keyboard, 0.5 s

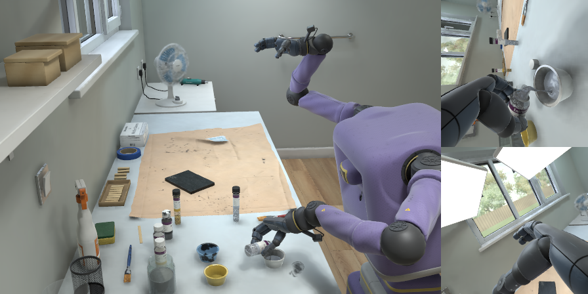R 163 268 1664, -78 30 -55, -61 -18 77, 83, tips 17 -11 104, 26 92 107, 7 92 107. L 105 750 1169, -64 71 -29, 49 9 -87, 27, tips 17 -17 106, 26 -59 106, 7 -60 106. Camera 828, 0 35 94, 100 1 0

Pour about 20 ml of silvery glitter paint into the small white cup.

L> a2 f9 s2 i5 l9 x15
